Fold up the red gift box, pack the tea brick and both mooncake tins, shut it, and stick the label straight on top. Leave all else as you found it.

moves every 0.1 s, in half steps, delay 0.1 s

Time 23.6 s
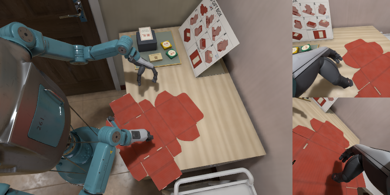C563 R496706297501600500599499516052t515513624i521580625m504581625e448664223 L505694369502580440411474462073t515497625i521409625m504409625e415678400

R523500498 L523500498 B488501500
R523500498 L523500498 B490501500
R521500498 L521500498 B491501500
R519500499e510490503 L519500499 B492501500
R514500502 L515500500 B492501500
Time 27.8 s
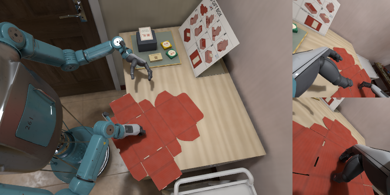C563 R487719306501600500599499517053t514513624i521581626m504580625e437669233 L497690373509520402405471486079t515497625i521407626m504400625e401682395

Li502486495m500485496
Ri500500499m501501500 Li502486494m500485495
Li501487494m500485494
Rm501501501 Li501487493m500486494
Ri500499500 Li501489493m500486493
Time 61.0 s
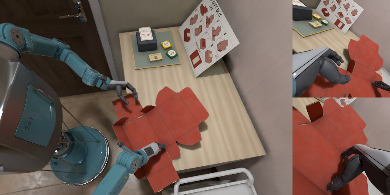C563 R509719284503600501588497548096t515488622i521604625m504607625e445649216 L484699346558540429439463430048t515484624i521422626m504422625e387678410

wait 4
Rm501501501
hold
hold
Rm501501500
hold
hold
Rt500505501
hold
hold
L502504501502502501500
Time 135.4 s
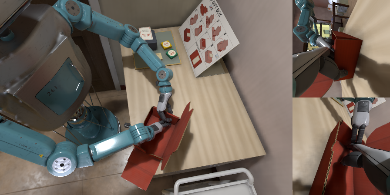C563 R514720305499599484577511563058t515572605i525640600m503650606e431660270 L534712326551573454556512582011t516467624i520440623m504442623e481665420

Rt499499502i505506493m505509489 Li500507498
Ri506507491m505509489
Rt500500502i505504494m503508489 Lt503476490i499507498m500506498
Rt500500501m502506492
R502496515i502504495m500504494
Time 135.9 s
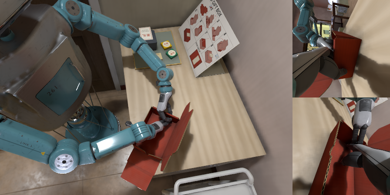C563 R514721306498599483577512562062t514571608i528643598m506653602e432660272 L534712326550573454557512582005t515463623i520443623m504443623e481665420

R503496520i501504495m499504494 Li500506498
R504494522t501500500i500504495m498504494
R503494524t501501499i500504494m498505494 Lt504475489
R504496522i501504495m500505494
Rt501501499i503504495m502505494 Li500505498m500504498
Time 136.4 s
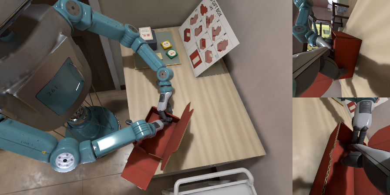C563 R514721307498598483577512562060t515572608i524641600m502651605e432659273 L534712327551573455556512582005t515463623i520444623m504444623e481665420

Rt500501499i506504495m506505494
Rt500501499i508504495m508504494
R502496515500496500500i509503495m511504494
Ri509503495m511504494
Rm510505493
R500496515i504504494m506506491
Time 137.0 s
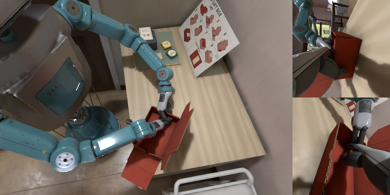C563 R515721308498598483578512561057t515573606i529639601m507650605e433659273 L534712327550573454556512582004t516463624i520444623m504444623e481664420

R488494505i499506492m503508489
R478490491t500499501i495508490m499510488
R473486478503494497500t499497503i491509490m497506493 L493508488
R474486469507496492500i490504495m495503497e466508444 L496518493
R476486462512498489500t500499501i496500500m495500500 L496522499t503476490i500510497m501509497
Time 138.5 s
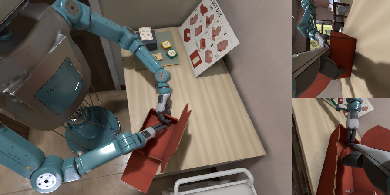C563 R506717298508599490578500563062t516572607i526643597m505654602e420663257 L533715326552570452556515581003t509458621i521440623m505440625e479667419

hold
hold
R509504496
hold
hold
R507502498
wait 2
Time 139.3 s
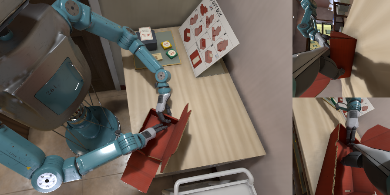C563 R507717298508599490578500563061t516572607i526643597m505654602e421663258 L533715326552571452556515581003t509458621i521440623m505440625e479667419

R498460491t501485509i498483515m499473520 L492528500509498505500t507484494i499510497m500508497
R490418483t501450518i495440529m500425524 L493504496509494505500t502494498i500503499m500503499
R481398472503502497500t500448516 L493500496t500501500i501500500m500500499
R470410468507504492500t499459508i497460512m500460505 Li501499500m500499500
R452448457513508483500t499482501i499481501m500486498 Lt500501500i500498500m500498500
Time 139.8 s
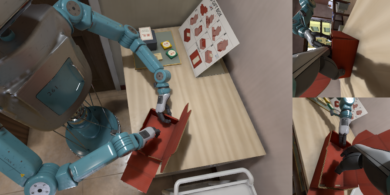C563 R504702294509599491578498562045t516528624i522590625m504585627e419660251 L533714326552573456553513584006t509461622i521439624m504439625e480666421

R440494449519512476500t503488500 L497500497t500501500i500497500m500497500
R433524445522516473500t500496500i500495500 L496478499t501507500i500493500m500494500
R432532447520516473500 L495454503501500502500t504514501i500490501m500493500e515474521
R434534449520514473500 L494440505t505514502i500492501
R435536450520514473500 L494440505501500502500t504509502i500497501m500497500
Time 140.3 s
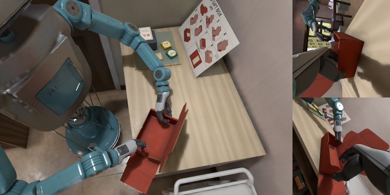C563 R489701282531595505581471550048t516515625i521578625m504578625e393664238 L531708326551574456553513584024t511470623i521430624m504432625e481664422

R434538447521514471500 L493442504501500504500t503503501
R434536449521514471500 L493446504501498504500i500502500
R435536450523514471500 L494462498500486508500t501500500
R441534453520514475500 L495484496500476515500i500501500
R461522468513510483500 L497498495499482512500
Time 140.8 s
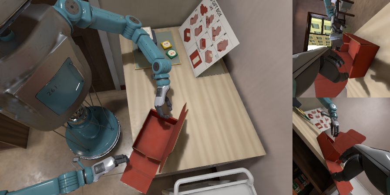C563 R473710269555582516575442532048t516515625i521578625m504578625e366661233 L529695327550577460547515587031t515476624i521430625m504431625e484657427

hold
R501500498
hold
hold
hold
R499500502 L500500500
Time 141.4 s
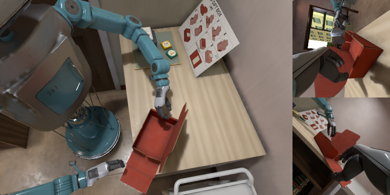C563 R469711267560578518573437527048t516515625i521578625m504578625e362658232 L529695326549579462542517589031t515476624i521430625m504431625e484657427

R497500503
hold
R498500501
hold
hold
R478526483507506490500 L499500498500486506500t500502500i500498500m500498500
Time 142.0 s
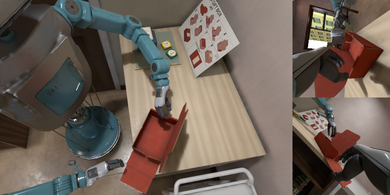C563 R469711267560578518573437527048t516515625i521578625m504578625e361658232 L529695326549579462542517589031t515476624i521430625m504431625e484657427

R455556470513510483500 L495498494500472515500t500508500i500492500m500492500
R452586478510508486500 L494496492499466518500t500513500i500487500m500487500
R470592495504502493500 L494496492499466518500t500517500i500484500m500483500
R488564505 L497498495499466518500t500518500i500483500m500482500
R497524503500500500500 L497496495499466518500t501517500i500484500m500483500
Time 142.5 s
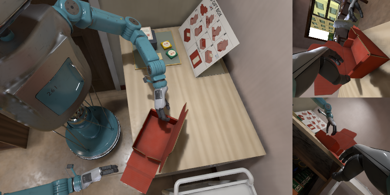C563 R461726263568571520568429520048t516515625i521578625m504578625e361662235 L528695325547584473520520596054t515487624i521418625m504418625e483659426

R498504499 L496496493499466518500t501512500
L496498493499464518500i500494500
L496498493499464518500
L497496495497466518500
L497496495497466518500
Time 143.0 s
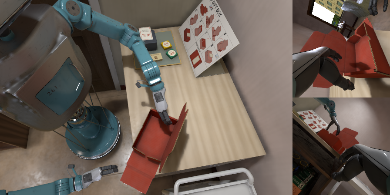C563 R461729264568571520568429520048t516515625i521578625m504578625e362664236 L527694324539591485486522597089t515505624i521401625m504401625e480665421

L497496495499466518500
L498496493499466518500
L498496493499466516500
L497498495499466516500
L497498495499466518500
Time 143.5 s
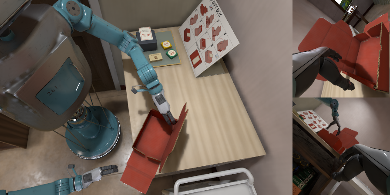C563 R461729264568571520568429520048t516515625i521578625m504578625e362664236 L526694323526596494454518587089t515505624i521401625m504401625e479669413

L497498495499466518500
L497496495499466516500
L497496495499468516500
L497498495499468518500
L497498495499466518500e504496466
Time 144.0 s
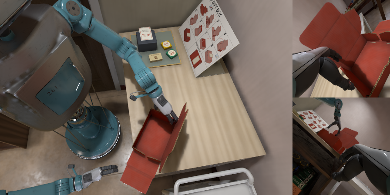C563 R461729264568571520568429520048t516515625i521578625m504578625e362664236 L525693322512599499427509568089t515505624i521401625m504401625e478671404

L499498496499468516500
L499498498501480511500
hold
L500500500
hold
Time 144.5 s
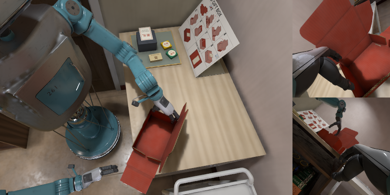C563 R461729264568571520568429520048t516515625i521578625m504578625e362664236 L524693321500600500414500551089t515505624i521401625m504401625e478671397

hold
R497542497 L497544497
R497580495 L495586496
R518576487 L492602498499500502500
R544546477 L496586501499500502500
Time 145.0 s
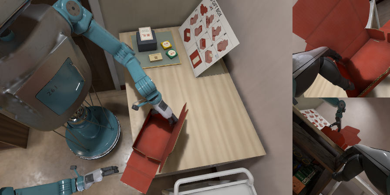C563 R461739263568571520568429520048t516515625i521578625m504578625e366668239 L523704321500600501414499551089t515505624i521401625m504401625e475673398

R551522475 L498568501
R544510479 L498550501
R539504480 L498536501502500501500
R534504483 L498528501
R522502490 L498528499
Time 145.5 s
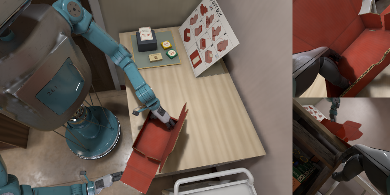C563 R472744257568571520568429520048t516515625i521578625m504578625e379673243 L522718321499600501414498551089t515505624i521401625m504401625e470677399

L498528501
L497528503m500498501
hold
Lm501497502
L494526505502500507500t500499501m501496502
Lm501495502
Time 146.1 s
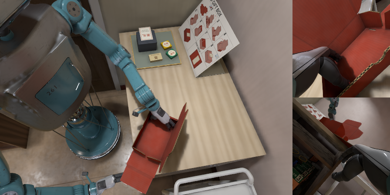C563 R474744256568571520568429520048t516515625i521578625m504578625e381673244 L523719321501600500414501551089t515506624i521401625m503404624e470678399

Lm501495502
Lm501494502
hold
Lm502493502
R505502497
Lt500500499m502492502
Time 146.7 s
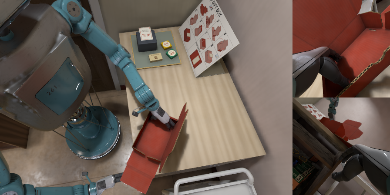C563 R473744256568571520568429520048t516515625i521578625m504578625e381673244 L523719321501600499414501551088t515505625i521401625m504403625e469678399

hold
hold
L497528503m502491501
hold
R503490497499498502500
R502468494499498504500 Lt500500501m502490501
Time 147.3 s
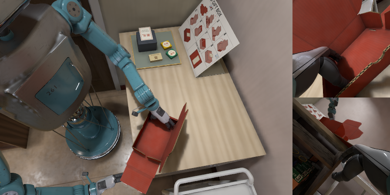C563 R474744256568571520568429520048t516515625i521578625m504578625e382673244 L522719321502600499414502551088t515505624i521401625m504403626e469678399

R501452490499496504500
R501444490498496506500 Lm502489500
R503444490498496506500 Lt500501500
R506444493498494508500 Lm502488500
R509444496497492510500
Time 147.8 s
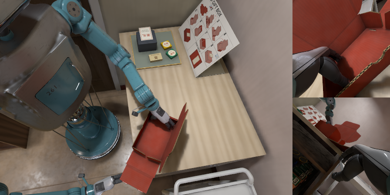C563 R473732255565574520570432523048t516515625i521578625m504578625e376665235 L522719321502600499414502551088t515505625i521401625m504403626e469678399

R517442499496488513500m500501500 Lm502488500
R518444501496486515500 Lt500502499
R520444502494486515500 Li500501500m500494500
R521446506494486515500 Lt501497501i500503501m499502500
R524448511493486517500 Lt501492502i500506501m499507500
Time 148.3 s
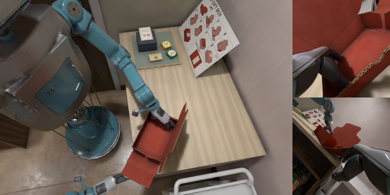C563 R476717255554581523574442533048t516515625i521578625m504578625e377651227 L522719321501600499414501551092t514506624i521402625m505396625e469678399

R526450518493484517500 Li500504501
R527454522492484514500m499500500 Li500504501
R530454525492484514500 Lt501491502
R531456528492482514500
R533458528490482514500
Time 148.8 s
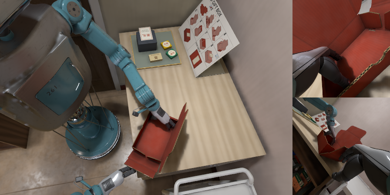C563 R481705260539589524576454546048t516515625i521578625m504578625e389634222 L523719320500600499414501551090t514505625i521403626m504397624e470678399

R535464531486482513500m501500500 Lt501491502i500505501m500507502
R536468535485482510500 Lt501490502i500506501
R537472538483482508500 Lt501489502
R539478538482480505500 Lt501488502i500507501m500508502
R541482539483478501500 Lm500508501
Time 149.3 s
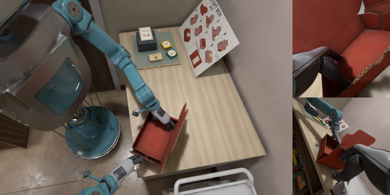C563 R489696268527595518571468563048t516515625i521578625m504578625e407616226 L523719320501600499414501551089t514504625i521404626m504397624e469678399

R541492539488478497500 Lt501487502i500507501
R540504535495478488500
R539512530499476483500
R536518527501476482500 Lt501488501
R537522523503476482500
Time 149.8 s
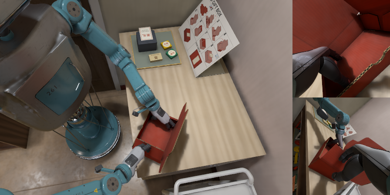C563 R499694277530594515555471578046t516515625i521575625m504578625e419614234 L522719320500600499414501551087t514504625i521404626m504398624e470678399

R535528516508478481500i500505501 Lt501490501i500505500m500506501
R530534511508478479500i500506501 Lt501491501
R527536508508478479500i500506500 Lt501493501i500503500
R522530504506484485500 Lt501495501i500501500m500505501
R514518502504492493500 Lt501496500m500504501
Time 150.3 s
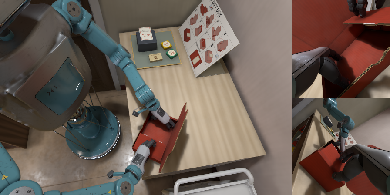C563 R507700281541587527531459586048t516515625i521579626m504578625e424630239 L523719320500600499414501551087t514504625i521405626m504399624e470678399

Rt499501500 Lt501497500i500499500
Ri500499500 Lt501498500
Rt499504499m500499500 Lt501499500i500498500m500504501
R504508501498502499500t499508499i500496500m500498500 Lt501500501m500503501
R508512502492502493500
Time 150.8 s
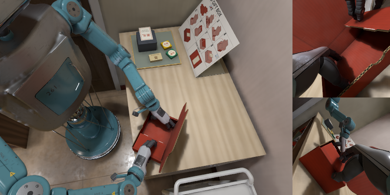C563 R509702281543585530527457586050t516515624i521581625m504578625e425634241 L522719320500600499414501552088t514504624i521404626m504398624e470678399

R512518503486504490500i500495500 Lt501500500
R511522505482504489500t499505500i500497500
R511526505481506488500t498502500i500499500 Lt501498500i500501500m501504501
R511532505481506488500m500501500 Li500501500
R509534505481506488500t498500501i500501500 Li501500500
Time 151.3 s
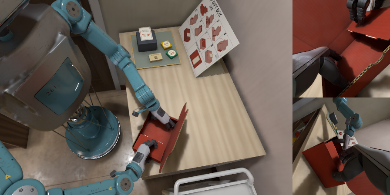C563 R510704281551584516527467590045t517517624i521579625m504576625e423633239 L522719320500600499414500551089t514504624i521403626m504398624e470678399

R505534504481506488500t498500501 Lt501499500i500499500
R503532503483504487500 Lm500503501
R502522501490502491500t501501500
R501514498497502497500i500501500 Lt501500501
hold
